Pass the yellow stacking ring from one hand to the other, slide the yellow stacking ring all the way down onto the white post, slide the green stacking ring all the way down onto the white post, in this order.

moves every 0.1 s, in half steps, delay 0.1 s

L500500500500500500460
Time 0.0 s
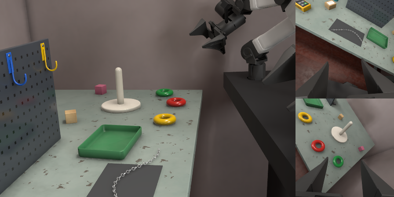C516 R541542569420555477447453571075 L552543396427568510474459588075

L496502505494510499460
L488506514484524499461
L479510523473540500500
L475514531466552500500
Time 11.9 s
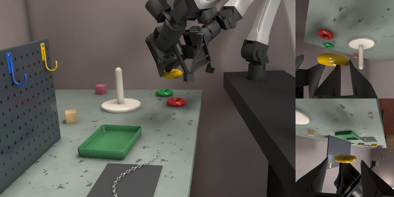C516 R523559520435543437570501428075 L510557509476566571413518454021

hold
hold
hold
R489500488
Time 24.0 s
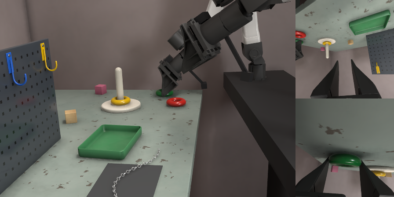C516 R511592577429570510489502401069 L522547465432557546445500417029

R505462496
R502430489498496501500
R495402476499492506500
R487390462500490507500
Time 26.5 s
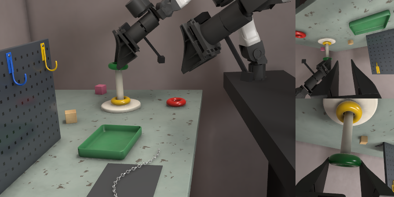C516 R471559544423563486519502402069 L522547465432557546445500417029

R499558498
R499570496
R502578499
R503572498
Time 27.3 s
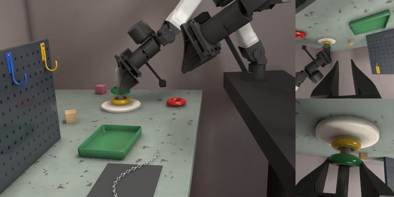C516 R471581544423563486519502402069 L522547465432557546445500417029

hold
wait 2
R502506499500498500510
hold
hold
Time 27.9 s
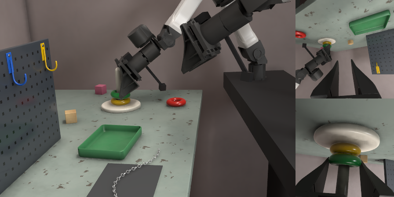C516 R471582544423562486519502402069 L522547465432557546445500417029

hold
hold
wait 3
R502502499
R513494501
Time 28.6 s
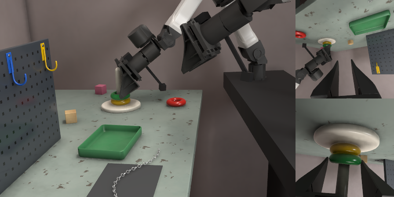C516 R471582544423562486519502402075 L522547465432557546445500417029

R525484507
R539466509500500500500
R546450506
R555432511
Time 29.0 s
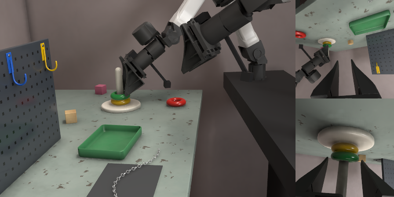C516 R478578545423563486519502402075 L522547465432557546445500417029

R567424513
R574424513
R573434511
R562450509
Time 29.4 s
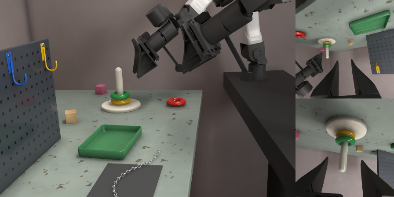C516 R490562547422561486519502402075 L522547465432557546445500417029

R546466508
R526484505
hold
R507500500
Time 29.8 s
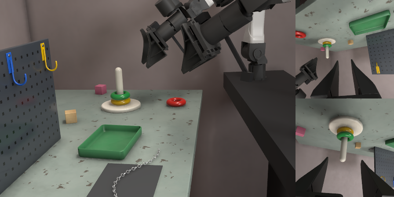C516 R495558548423562486520502402075 L522547465432557546445500417029

hold
hold
hold
hold
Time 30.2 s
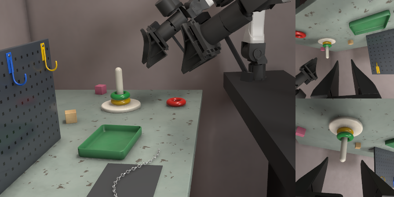C516 R495558548423562486519502402075 L522547465432557546445500417029

hold
hold
hold
hold
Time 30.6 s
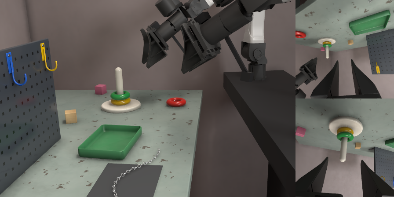C516 R495558548423562486519502402075 L522547465432557546445500417029

done
